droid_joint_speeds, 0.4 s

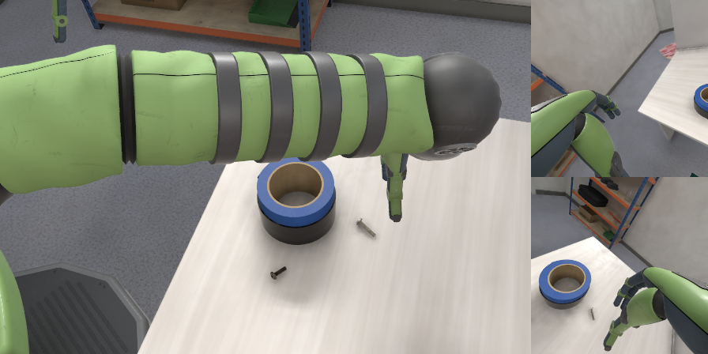R joints 15 28 -19 69 23 67 -82, 639 -536 143, -9 -8 -99, 74 66 -12, 49, tips 15 9 146, 23 73 144, 6 74 143. L joints -59 23 -11 95 -43 58 65, 512 -99 276, 0 0 -100, -100 0 0, 118, tips 15 27 141, 23 -110 144, 6 -110 144. Torso joints 327. Camera 309 -742 688, 33 50 -80, 75 -66 -10

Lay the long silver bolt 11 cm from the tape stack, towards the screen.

done
